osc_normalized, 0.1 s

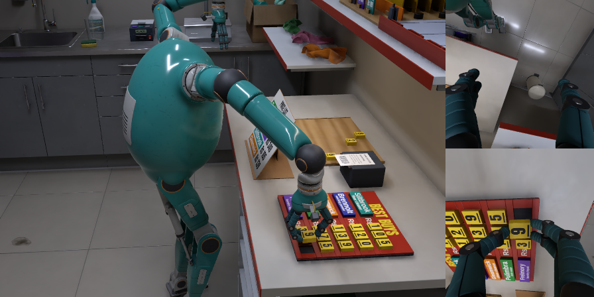R 132 -789 59, 10 6 -99, -96 25 -8, 32, tips 0 -24 145, 12 25 147, -12 24 146. L 268 365 272, -1 0 -100, -3 100 0, 126, tips 0 75 145, 12 -74 147, -12 -74 147. Base. Camera -396 -1658 822, 28 84 -46, 95 -32 -1

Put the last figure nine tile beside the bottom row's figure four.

[-0.012, -0.016, -0.015, 0.000, 0.000, 0.000, 0.74, 0.000, 0.000, 0.000, 0.000, 0.000, 0.000, 0.000, 0.000, 0.000, 0.000, 0.000, 0.000, 0.000, 0.000, 0.000, -1.00, 0.000, 0.000, 0.000, 0.000, 0.000, 0.000, 0.000, 0.000, 0.000, 0.000, 0.000, 0.000]
